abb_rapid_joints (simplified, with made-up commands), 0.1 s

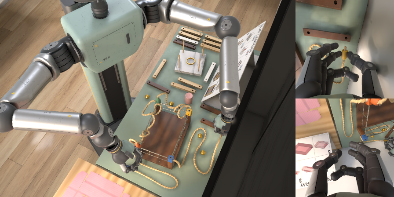R joints 116 55 -114 118 -55 1 41, 560 -187 231, 35 30 -89, -42 90 14, 15, tips 0 -16 145, 23 20 147, 0 17 147, -23 -21 97. L joints 99 30 -125 79 -63 13 -10, 600 258 57, -1 3 -100, 86 51 0, 11, tips 0 14 145, 23 -25 146, 0 -14 148, -23 22 97. Torso joints 722. Base. Camera 990 -336 1442, -46 25 -85, 56 83 -6
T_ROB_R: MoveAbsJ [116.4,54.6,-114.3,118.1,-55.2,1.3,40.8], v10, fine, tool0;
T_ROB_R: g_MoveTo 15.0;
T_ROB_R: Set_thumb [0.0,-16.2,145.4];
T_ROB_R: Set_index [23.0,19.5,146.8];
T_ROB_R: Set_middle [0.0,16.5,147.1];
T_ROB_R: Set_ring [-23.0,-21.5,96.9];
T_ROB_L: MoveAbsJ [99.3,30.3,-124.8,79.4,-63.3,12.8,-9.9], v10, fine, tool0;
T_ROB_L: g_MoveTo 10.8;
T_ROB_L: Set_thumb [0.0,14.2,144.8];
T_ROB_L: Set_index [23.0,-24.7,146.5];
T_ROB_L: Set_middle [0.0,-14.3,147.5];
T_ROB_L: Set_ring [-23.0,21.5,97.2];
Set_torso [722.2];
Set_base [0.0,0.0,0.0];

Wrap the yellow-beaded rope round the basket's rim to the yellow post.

T_ROB_R: MoveAbsJ [116.3,54.5,-114.3,118.0,-55.2,1.4,40.8], v10, fine, tool0;
T_ROB_R: g_MoveTo 14.8;
T_ROB_R: Set_thumb [0.0,-16.1,145.4];
T_ROB_R: Set_index [23.0,19.4,146.8];
T_ROB_R: Set_middle [0.0,16.4,147.2];
T_ROB_R: Set_ring [-23.0,-21.5,97.6];
T_ROB_L: MoveAbsJ [99.3,30.2,-124.8,78.8,-63.3,13.1,-10.3], v30, fine, tool0;
T_ROB_L: g_MoveTo 0.0;
T_ROB_L: Set_thumb [0.0,19.2,144.8];
T_ROB_L: Set_index [23.0,-24.2,146.4];
T_ROB_L: Set_middle [0.0,-5.2,144.0];
T_ROB_L: Set_ring [-23.0,21.6,98.3];
Set_base [0.2,0.0,0.0];
